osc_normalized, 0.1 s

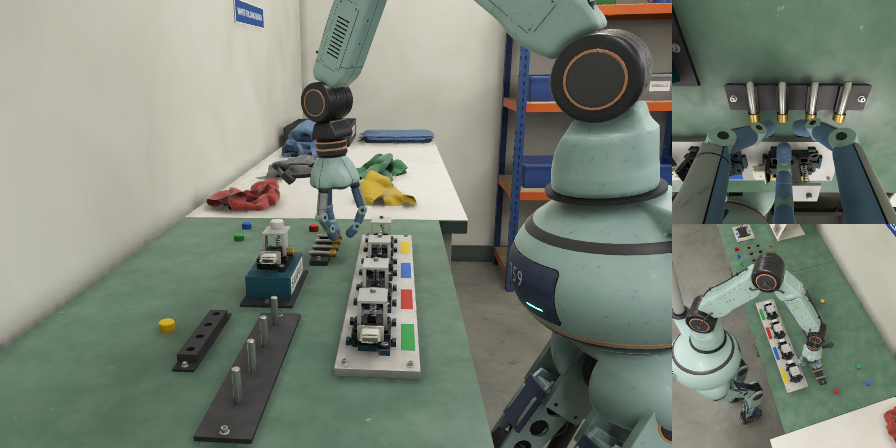R 307 -302 45, -7 2 -100, -70 -71 4, 24, tips 0 -20 146, 17 10 147, -17 10 147. Base. Camera 471 773 364, -14 -95 -27, -99 15 -2

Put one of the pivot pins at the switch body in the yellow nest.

[0.000, 0.006, -0.034, 0.000, 0.000, 0.000, 0.66, 0.000, 0.000, 0.000, 0.000, 0.000, 0.000, 0.000, 0.000, 0.000, 0.000, 0.000, 0.000]
